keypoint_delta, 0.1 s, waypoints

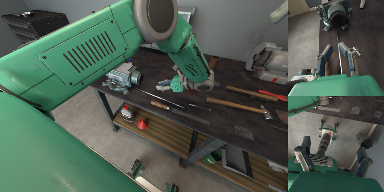R 275 50 176, 0 100 0, 87 0 -50, 116. L 86 398 429, -76 51 40, 47 -1 88, 21. Camera 500, 0 75 66, 100 0 0

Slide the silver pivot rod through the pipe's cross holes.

R499500500500500501500500501 L489570505502497505500497507
